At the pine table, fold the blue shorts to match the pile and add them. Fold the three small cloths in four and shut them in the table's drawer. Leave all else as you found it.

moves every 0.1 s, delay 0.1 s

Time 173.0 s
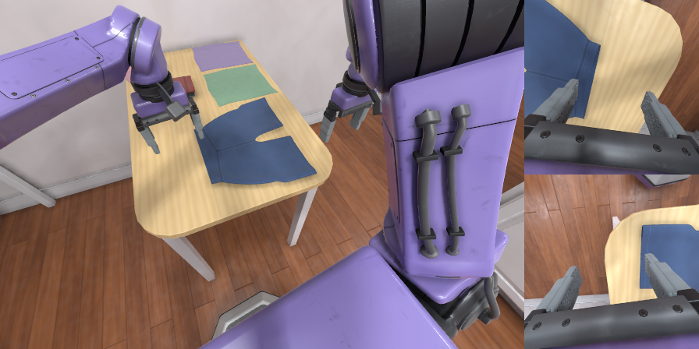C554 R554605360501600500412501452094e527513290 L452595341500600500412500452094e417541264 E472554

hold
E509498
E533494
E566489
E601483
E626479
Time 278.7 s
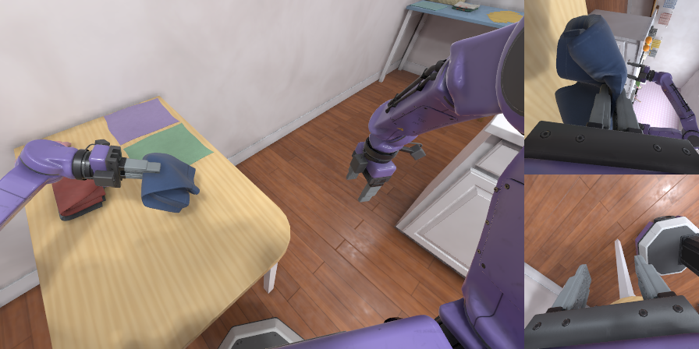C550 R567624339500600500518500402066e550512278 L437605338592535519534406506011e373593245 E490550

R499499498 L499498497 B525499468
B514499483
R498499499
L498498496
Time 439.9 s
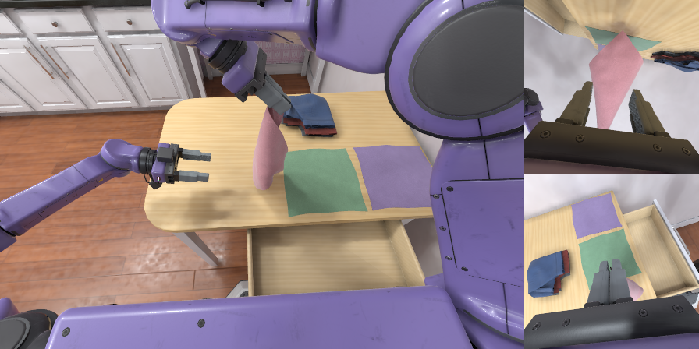C558 R513577336570571494492500400005e537522285 L466624332596526506494500600055e373591257 E497558

hold
hold
hold
hold
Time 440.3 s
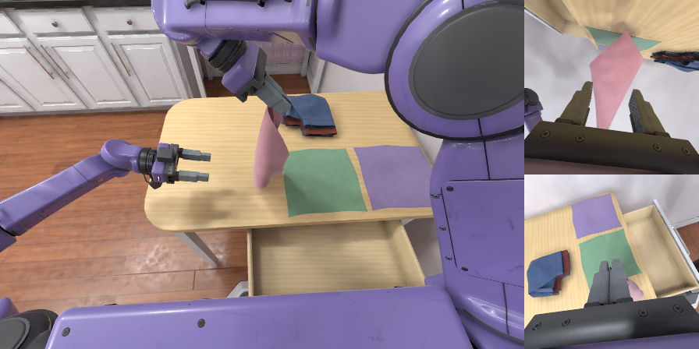C558 R513577336570571494492500400005e537522285 L466624332596526506494500600055e373591257 E497558

hold
hold
hold
hold
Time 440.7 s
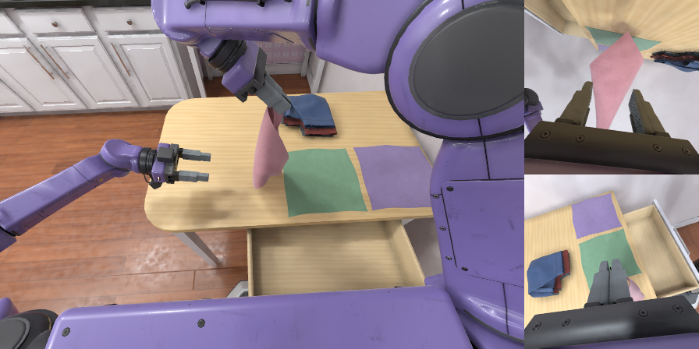C558 R513577336570571494492500400005e537522285 L466624332596526506494500600055e373591257 E497558

hold
hold
hold
hold
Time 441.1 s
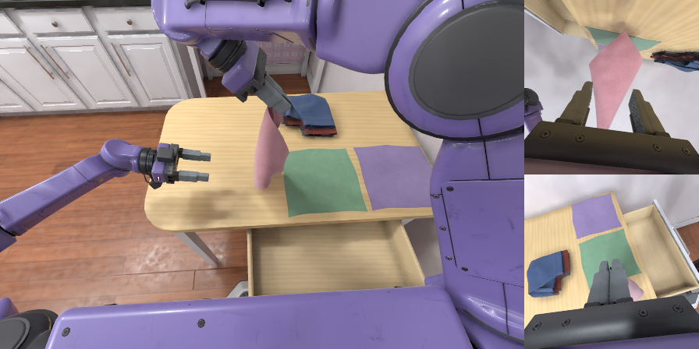C558 R513577336570571494492500400005e537522285 L466624332596526506494500600055e373591257 E497558

hold
hold
hold
hold
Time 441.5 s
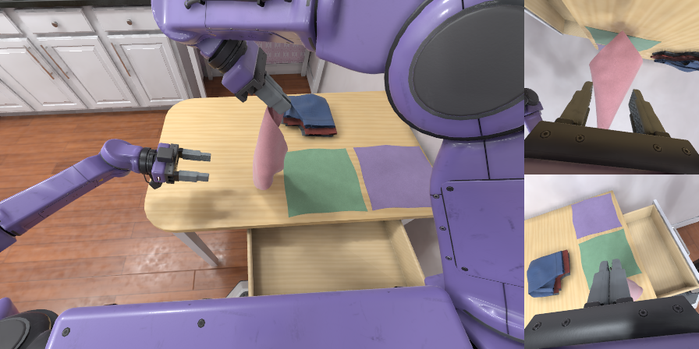C558 R513577336570571494492500400005e537522285 L466624332596526506494500600055e373591257 E497558

hold
hold
hold
hold
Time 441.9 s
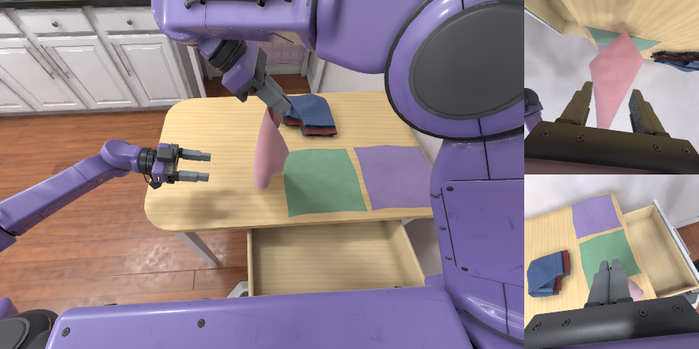C558 R513577336570571494492500400005e537522285 L466624332596526506494500600055e373591257 E497558

hold
hold
hold
hold
hold
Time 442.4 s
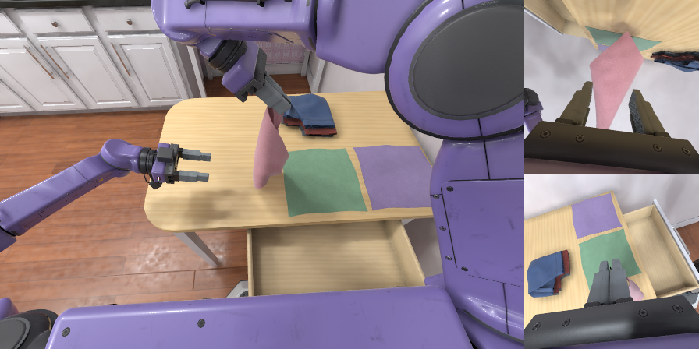C558 R513577336570571494492500400005e537522285 L466624332596526506494500600055e373591257 E497558

Re506503507
Re511506513
Re515508517
R501501501501501501500e515509517 L500500500500499500500
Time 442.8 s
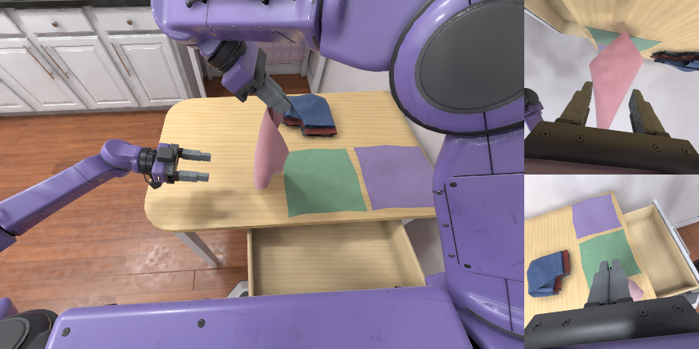C558 R513577336570571494492500400005e539523287 L466624332596526506494500600055e374591257 E497558

R500501503502503503500e514508514 L499500500500497500500
R498500505503506507500 L498500500500495500500
R496499509505509511500 L497499500500493500500
R495499511506511515500 L496499500500491500500
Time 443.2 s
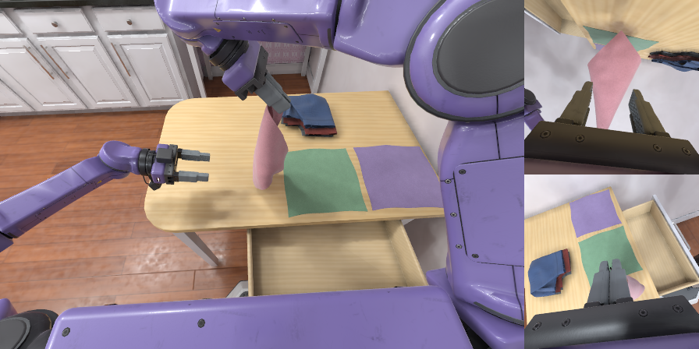C558 R512577337567574493488502401005e543526292 L465625332596526509491500600055e373591256 E497558

R494499513507512517500 L496500501500489500500
R494499513508513518500e524507513 L496500501500489500500
R493499513508513518500 L495500501500489500500
R493499514508513518500 L495500501499489500500
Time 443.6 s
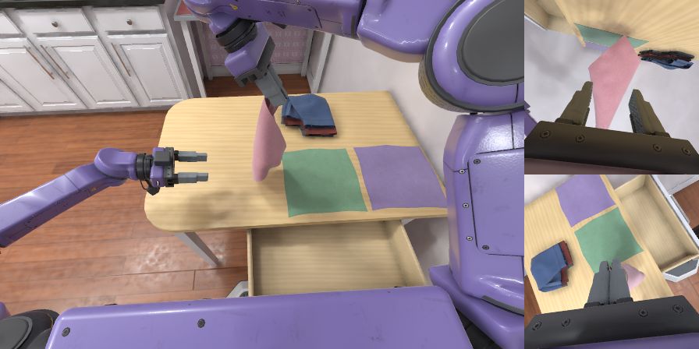C558 R510577341551585492475506403005e549527295 L464624332595526520480500598055e371589252 E497558

R492499514507513517500 L495500502500489500500
R492498514507513517500 L496500502500489500500
R492499514507513517500 L496500501500489500500
R492499515508513517500 L496500501500489500500
